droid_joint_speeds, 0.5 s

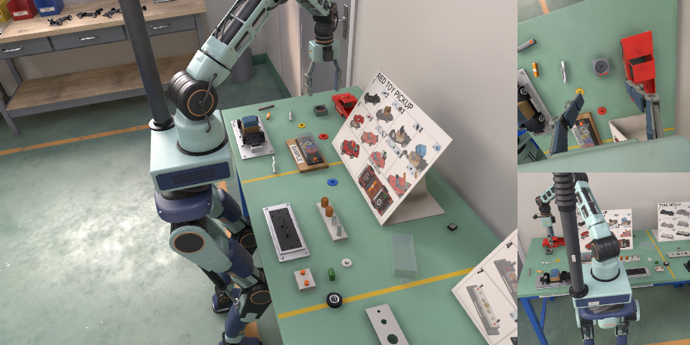R joints -19 47 24 82 -21 56 -42, 505 325 130, 0 -1 -100, 100 1 0, 94. Torso joints 384. Base. Camera 60 -948 835, 10 77 -63, 98 -20 -9

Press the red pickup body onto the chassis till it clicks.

[-0.07, 0.62, -0.04, -1.16, -0.02, 0.50, -0.32, 0.32, 0.000, 0.000, 0.000, 0.000]
